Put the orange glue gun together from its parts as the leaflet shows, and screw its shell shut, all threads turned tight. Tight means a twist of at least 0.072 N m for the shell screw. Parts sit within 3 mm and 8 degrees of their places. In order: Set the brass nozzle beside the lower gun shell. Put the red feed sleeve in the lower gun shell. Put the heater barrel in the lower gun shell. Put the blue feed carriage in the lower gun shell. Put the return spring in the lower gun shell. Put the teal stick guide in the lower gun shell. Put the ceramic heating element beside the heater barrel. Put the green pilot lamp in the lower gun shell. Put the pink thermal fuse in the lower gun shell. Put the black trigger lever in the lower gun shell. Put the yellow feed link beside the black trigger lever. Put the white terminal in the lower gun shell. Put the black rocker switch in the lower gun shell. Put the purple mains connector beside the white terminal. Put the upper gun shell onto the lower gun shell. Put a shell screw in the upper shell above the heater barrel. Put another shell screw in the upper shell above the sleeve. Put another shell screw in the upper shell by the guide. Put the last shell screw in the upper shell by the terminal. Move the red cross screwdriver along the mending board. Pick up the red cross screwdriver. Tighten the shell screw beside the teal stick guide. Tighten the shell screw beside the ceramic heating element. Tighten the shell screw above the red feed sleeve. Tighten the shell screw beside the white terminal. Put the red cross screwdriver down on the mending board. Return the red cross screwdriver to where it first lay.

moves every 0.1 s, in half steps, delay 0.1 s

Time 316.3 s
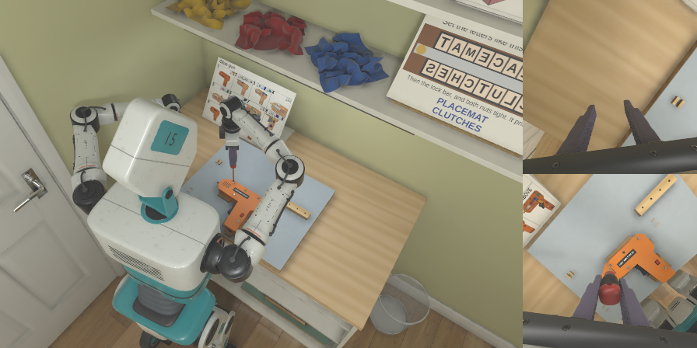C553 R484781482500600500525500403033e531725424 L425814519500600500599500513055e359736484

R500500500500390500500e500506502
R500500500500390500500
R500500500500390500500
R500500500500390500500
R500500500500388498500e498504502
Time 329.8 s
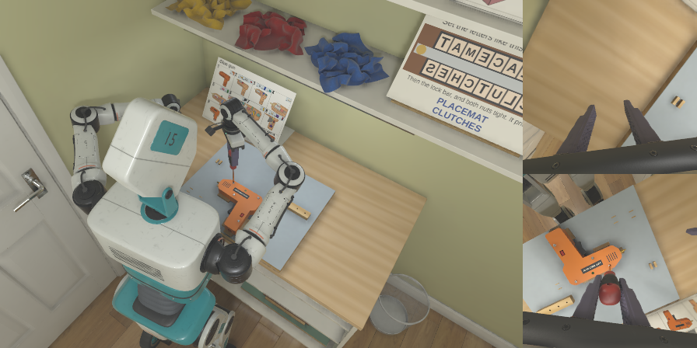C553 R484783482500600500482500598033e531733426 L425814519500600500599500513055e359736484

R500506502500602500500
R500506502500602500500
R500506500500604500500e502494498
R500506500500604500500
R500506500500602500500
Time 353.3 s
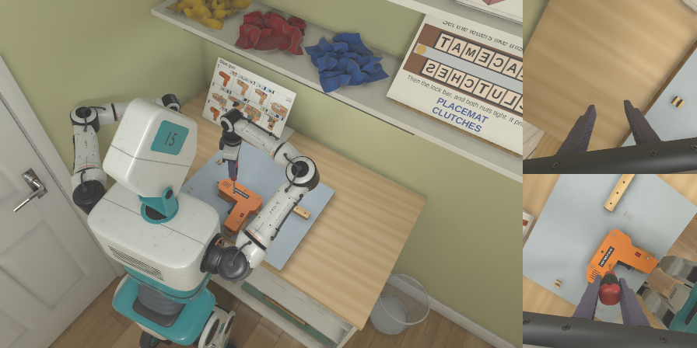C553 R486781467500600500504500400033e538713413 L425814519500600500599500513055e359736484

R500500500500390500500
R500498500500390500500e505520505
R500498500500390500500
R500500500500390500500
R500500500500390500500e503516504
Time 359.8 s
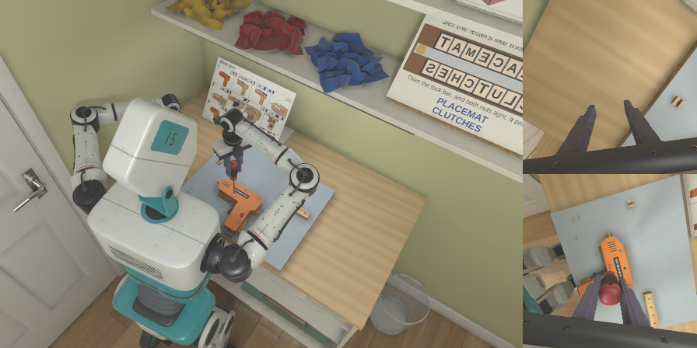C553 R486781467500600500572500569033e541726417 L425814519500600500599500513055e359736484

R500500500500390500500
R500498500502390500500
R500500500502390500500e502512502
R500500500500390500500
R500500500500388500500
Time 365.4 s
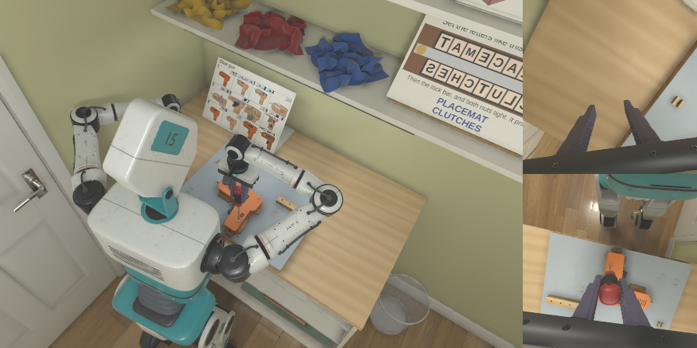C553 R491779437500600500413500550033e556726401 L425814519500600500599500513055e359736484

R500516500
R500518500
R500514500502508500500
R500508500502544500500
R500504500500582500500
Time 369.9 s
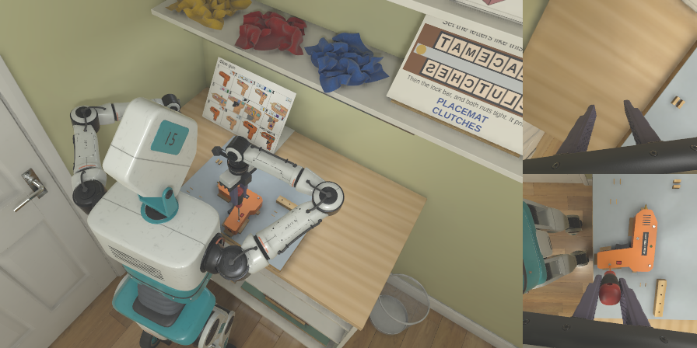C553 R491781437500600500549500587033e555720398 L425814519500600500599500513055e359736484

R500500500502390500500
R500500500502388500500
R500500500500390500500e501520508
R500500500500390500500
R500500500500390500500
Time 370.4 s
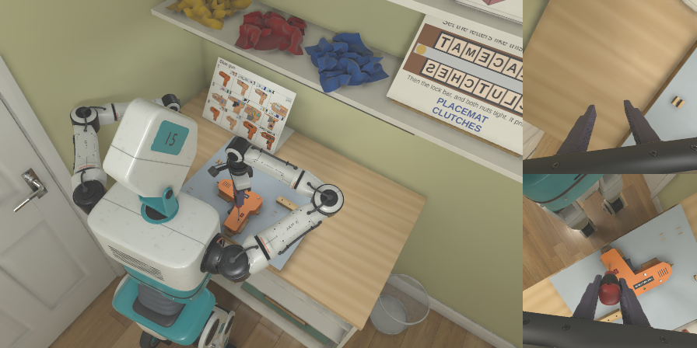C553 R491781437500600500450500587033e556726400 L425814519500600500599500513055e359736484

R500500500500390500500e501520508
R500500500500390500500
R500500500500396500500
R500508500500426500500
R500516500500468500500
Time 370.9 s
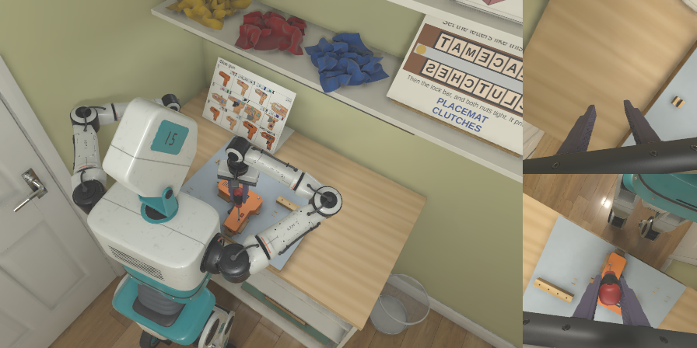C553 R491781437500600500401500512033e556732402 L425814519500600500599500513055e359736484

R498512500500530500500e500496498
R500504500500582500500e501482492
R500504500500606500500
R500504500500612500500
R500504500500612500500e501480492
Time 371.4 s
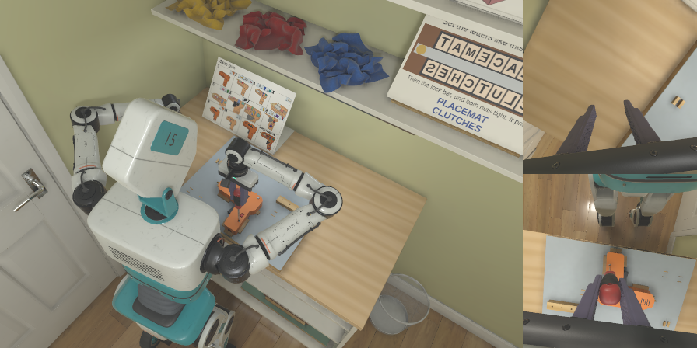C553 R491783437500600500430500571033e556729401 L425814519500600500599500513055e359736484

R500504500500612500500
R500504500500612500500
R500504500500612500500e499476490
R500504500500612500500
R500504500500612500500
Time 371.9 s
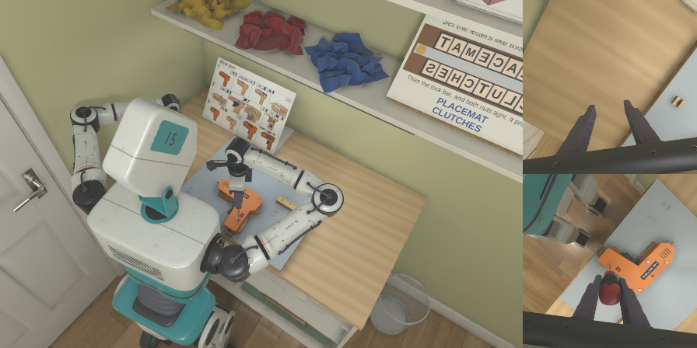C553 R491783437500600500525500597033e556723399 L425814519500600500599500513055e359736484

R500504502500612500500
R500504502500612500500e497474490
R500504500502612500500
R500504500502612500500
R500504502500612500500
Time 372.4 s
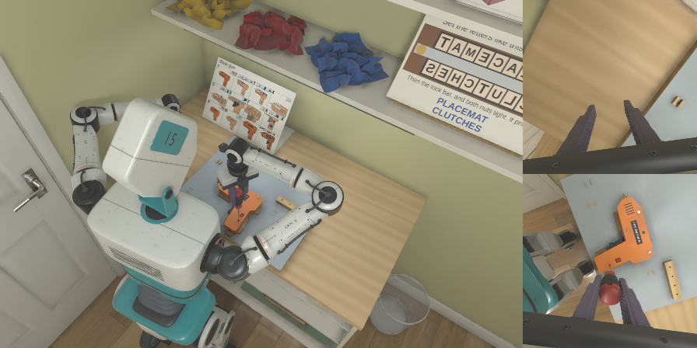C553 R491783436500600500596500528033e555717396 L425814519500600500599500513055e359736484

R500504502500612500500e493474491
R500504500500612500500
R500504500502612498500
R500504500500612498500e491472491
R502504502500612500500
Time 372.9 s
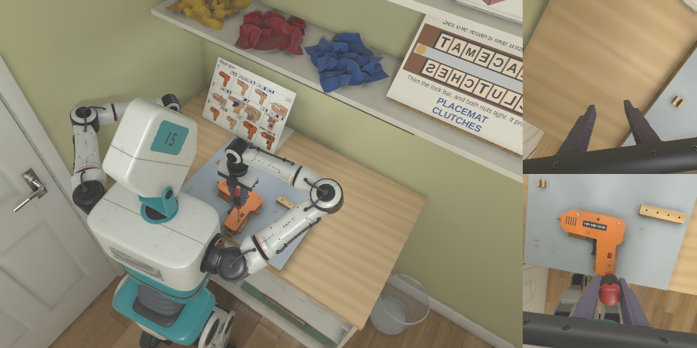C553 R491783437500600500573500432033e553710394 L425814519500600500599500513055e359736484

R502504500500612500500
R502504500500612500500e487470488
R500504500500612498500
R500504500500606498500
R500504500500566498500
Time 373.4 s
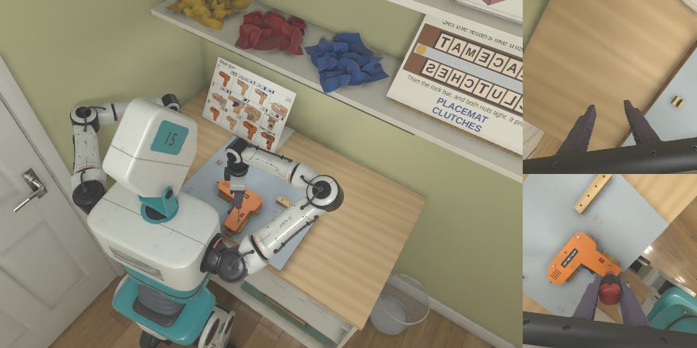C553 R491783437500600500480500402033e550703391 L425814519500600500599500513055e359736484

R502504500500524500500
hold
R502504500500502500500
R500502500500500500500
R500496500500486500500
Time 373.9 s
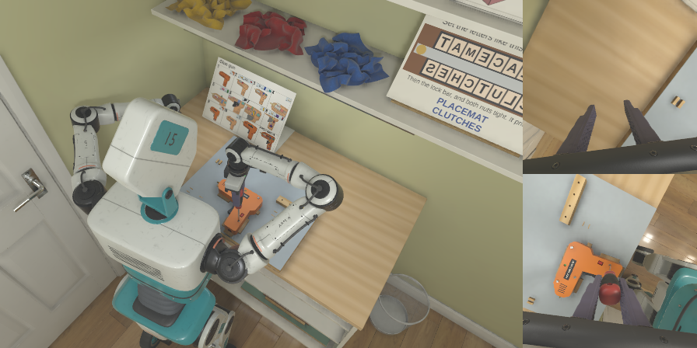C553 R491783437500600500471500404033e550702391 L425814519500600500599500513055e359736484

R500490500500464500500
R502488500500432500500
R500494500500404500500e509518507
R500500500500392500500
R500500500500390500500
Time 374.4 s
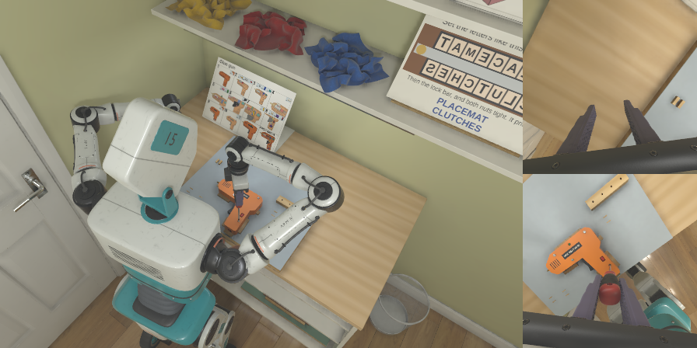C553 R491781437500600500538500407033e552707393 L425814519500600500599500513055e359736484

R500500500500390500500
R500500500500390500500e507522509
R500500500500390500500
R500500500500390500500
R500500500500390500500e505522511
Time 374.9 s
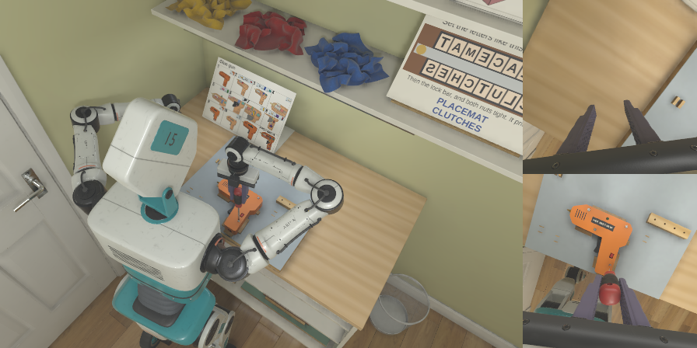C553 R491781437500600500599500486033e554714395 L425814519500600500599500513055e359736484

R500500500500390500500
R500500500500390500500
R500500500500390500500e503522508
R500500500500390500500
R500500500500390500500
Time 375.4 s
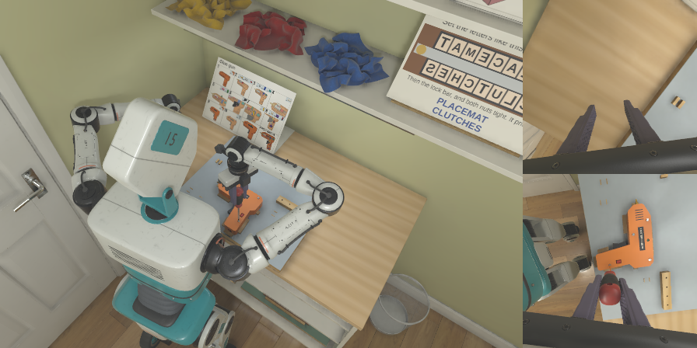C553 R491781437500600500563500578033e555721398 L425814519500600500599500513055e359736484

R500500500502390500500e503520506
R500500500502390500500
R500500500500390500500
R500500500500390500500e497516510
R500500500500390500500
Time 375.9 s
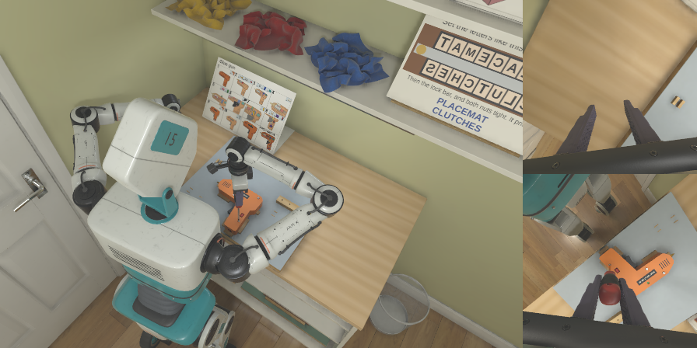C553 R491781437500600500465500594033e556726400 L425814519500600500599500513055e359736484

R500500500500388500500
R500500500500388500500
R500500500500396500500e501520506
R498508500500428500500
R500514500500468500500
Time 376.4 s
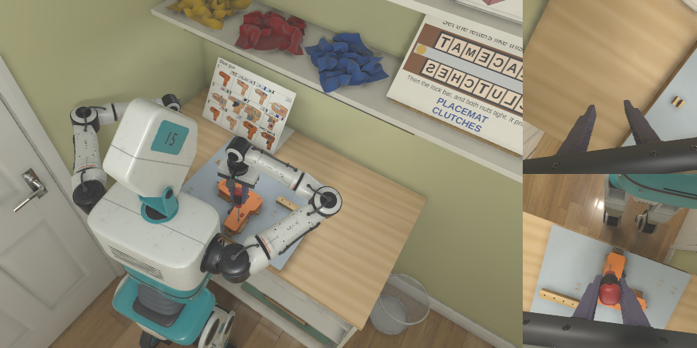C553 R491782437500600500404500529033e556732402 L425814519500600500599500513055e359736484

R500510500500528500500
R500504500500580500500e503484492
R500504500500604500500
R500504500500608500500
R500504500500608500500
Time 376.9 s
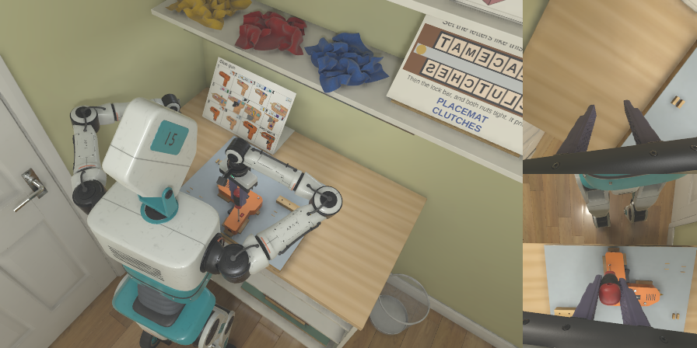C553 R491783437500600500440500580033e556729401 L425814519500600500599500513055e359736484

R500504500500608500500e501478490
R500504500500610500500
R500504500500610500500
R500504500500608500500
R500504500500608500500e499478490
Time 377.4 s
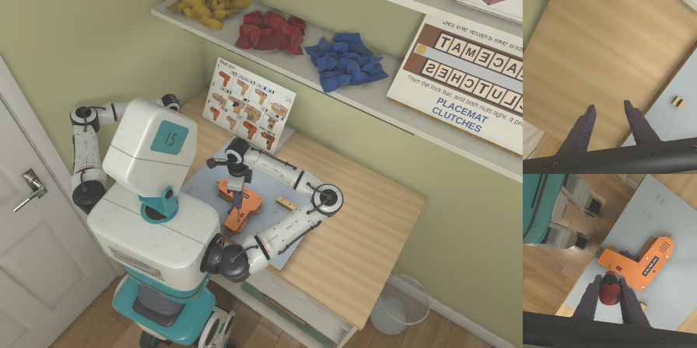C553 R491783437500600500535500594033e556724399 L425814519500600500599500513055e359736484

R500504500502610500500
R500504500502610500500
R500504502500608500500e497478492
R500504502500608500500
R500504502500610500500
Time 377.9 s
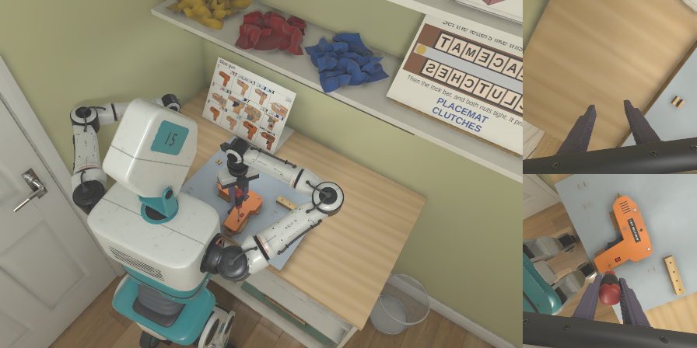C553 R491783437500600500598500521033e555718397 L425814519500600500599500513055e359736484

R502504500502610500500e495476489
R502504500502608500500
R502504500500608500500
R500504502500608498500
R500504502500610498500e489472493
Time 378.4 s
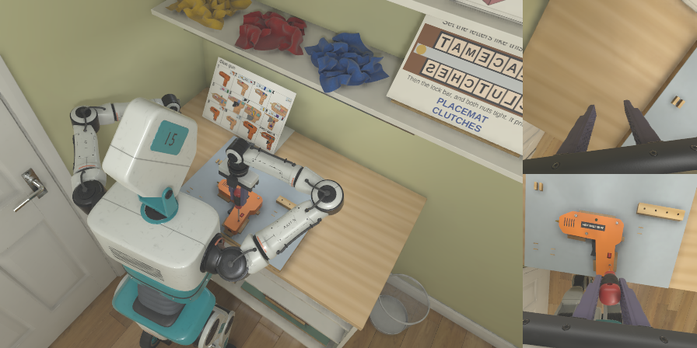C553 R491783437500600500571500429033e554713395 L425814519500600500599500513055e359736484

R502504500500610498500
R502504500500608500500
R502504500500608500500e489470489
R500504500500602498500
R500504500500564498500
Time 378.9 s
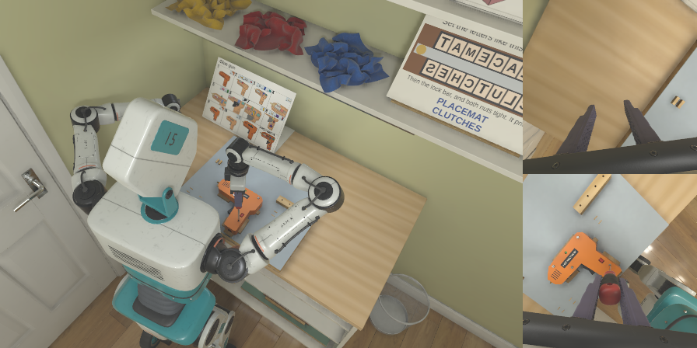C553 R491783437500600500480500402033e551705392 L425814519500600500599500513055e359736484

R500504500500524500500
R502504500500506500500
hold
R502502500500498500500
R502496500500484500500
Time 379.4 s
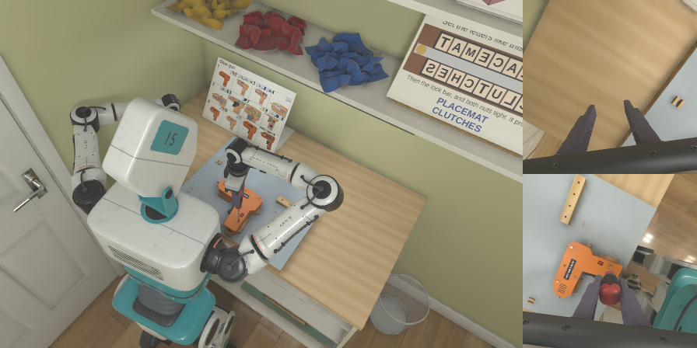C553 R491783437500600500471500404033e551704392 L425814519500600500599500513055e359736484

R500490500500466500500
R500488500500434498500
R500494500500406500500
R500500500500392500500e509524507
R500500500500390500500
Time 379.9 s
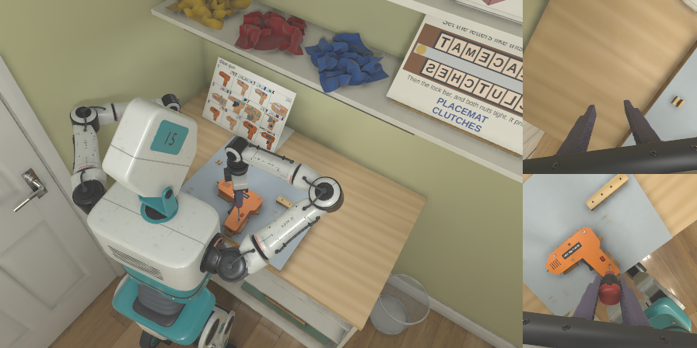C553 R491781437500600500538500407033e553709393 L425814519500600500599500513055e359736484

R500500500500390500500
R500500500500390500500e509524509
R500500500500390500500
R500500500500390500500
R500500500498390500500e505522511
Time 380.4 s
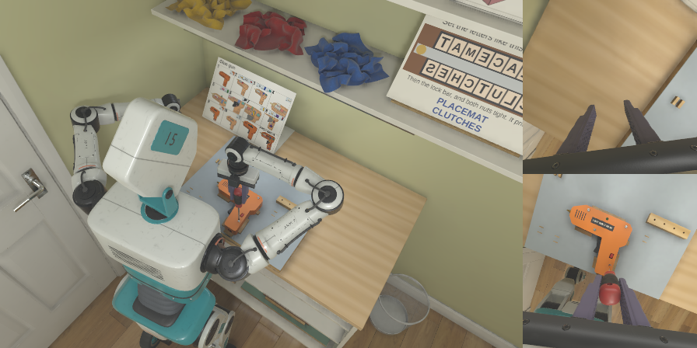C553 R491781437500600500599500485033e555716396 L425814519500600500599500513055e359736484

R500500500500390500500
R500500500500390500500
R500500500500390500500e503520508
R500500500500388500500
R500500500500388500500
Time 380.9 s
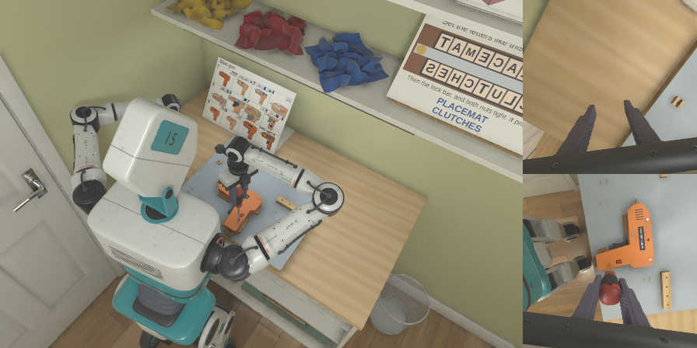C553 R491781437500600500563500578033e556722399 L425814519500600500599500513055e359736484

R500500500500390500500e501520508
R500500500502390500500
R500500500502390500500
R500500500500390500500e501518506
R500500500500390500500
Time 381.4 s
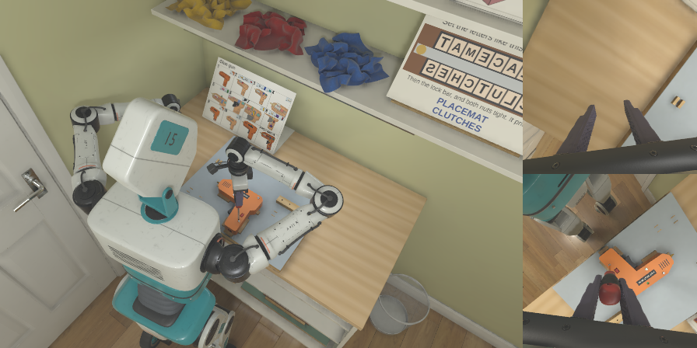C553 R491781437500600500465500594033e556728401 L425814519500600500599500513055e359736484

R500500500500390500500
R500500500500390500500e499514506
R498500500500396500500e500492498
R500506500500426500500
R500512500500468500500
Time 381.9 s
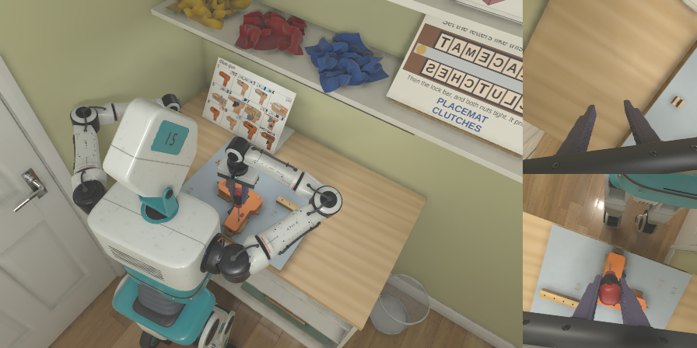C553 R491782437500600500404500528033e556730402 L425814519500600500599500513055e359736484

R500512500500528500500
R500506500500580500500e501486494
R500504500500604500500
R500504500500608500500
R500504500500608500500e501480490
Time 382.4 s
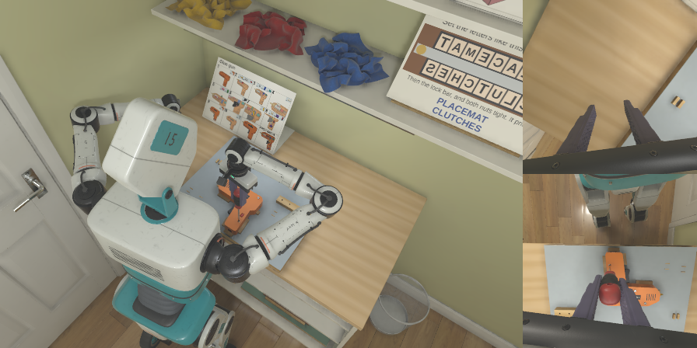C553 R491783437500600500440500580033e556728401 L425814519500600500599500513055e359736484

R500504500500608500500
R500504500500608500500
R500504500500608500500e499478492
R500504500500608500500
R500504500502608500500
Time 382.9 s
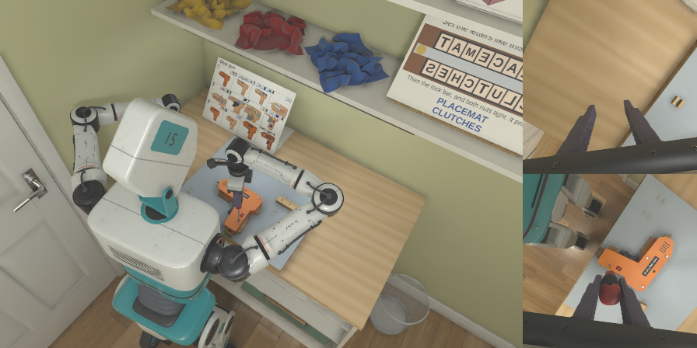C553 R491783437500600500535500594033e556722398 L425814519500600500599500513055e359736484

R500504500502608500500e497480492
R500504502500608500500
R500504502500608500500
R500504500500608500500
R500504500502608500500
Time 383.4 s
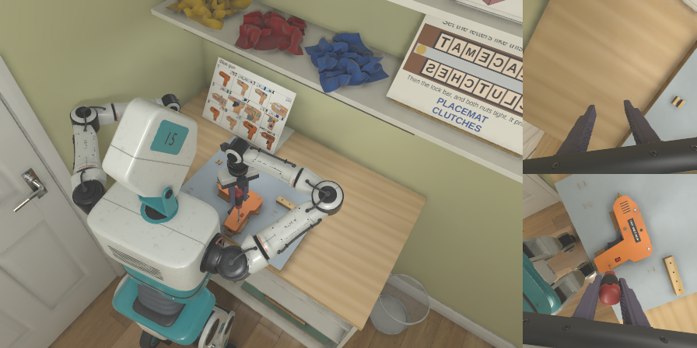C553 R491783437500600500598500522033e555717397 L425814519500600500599500513055e359736484

R500504500502608500500
R500504502500608500500
R500504502500608500500e493476491
R500504500500608500500
R500504500500608500500
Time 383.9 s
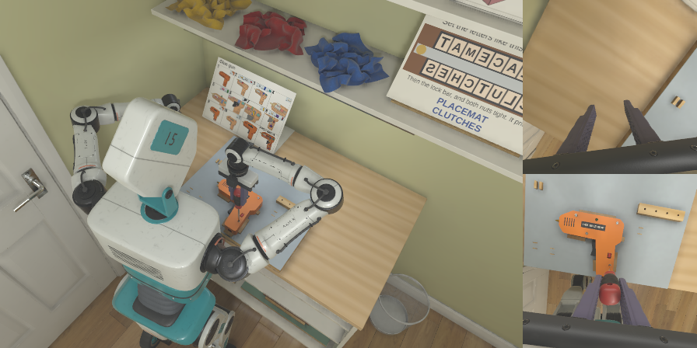C553 R491783437500600500571500430033e553711394 L425814519500600500599500513055e359736484

R500504500500608500500e491474489
R500504500500608500500
R500504500500608500500e484462486
R500504500500600500500
R500504500500564500500
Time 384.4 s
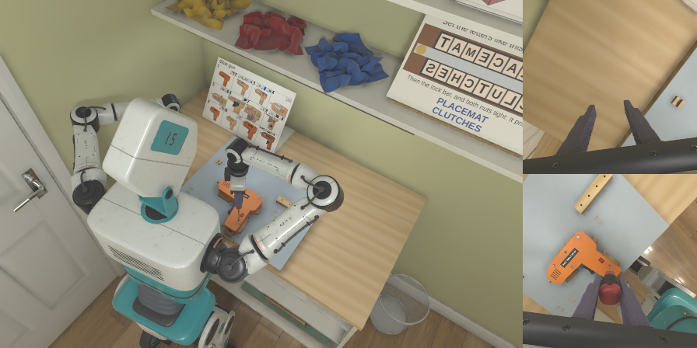C553 R491783437500600500482500402033e550703391 L425814519500600500599500513055e359736484

R500504500500524500500
hold
hold
R500496500500484500500
R500490500500464500500
